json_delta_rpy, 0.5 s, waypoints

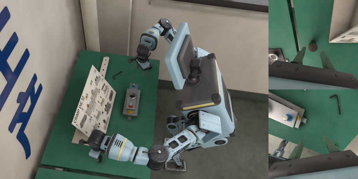R 441 -169 990, 0 0 -100, 60 -80 0, 68. L 615 432 942, -2 1 -100, -28 -96 0, 51. Base. Camera 446 909 2260, 1 -59 -81, -99 -11 6

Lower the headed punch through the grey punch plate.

{"right": {"position": {"x": -17.7, "y": -50.2, "z": -5.0}, "rotation": {"roll": -0.1, "pitch": 0.1, "yaw": -13.9}}, "left": {"position": {"x": 0.0, "y": 0.0, "z": -3.0}, "rotation": {"roll": 0.1, "pitch": -0.2, "yaw": 0.0}}, "base": {"forward": 0.3, "left": -0.1, "turn_left": 0.0}}
